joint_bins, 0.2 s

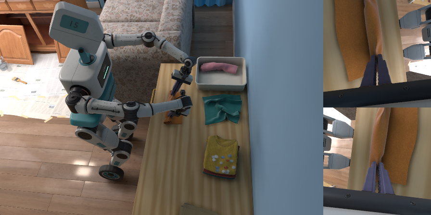R joints 89 8 -111 39 -48 92 -60, 511 -76 44, -44 26 -86, 89 0 -45, 7. L joints 89 13 -110 43 -49 92 -60, 506 97 42, -44 -27 -86, -89 0 46, 5. Torso joints 304. Base. Camera 768 -1082 1493, -18 58 -79, 98 14 -11

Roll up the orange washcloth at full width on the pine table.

137 139 125 158 116 101 137 9 135 139 126 155 116 103 135 9 128 128 128 128
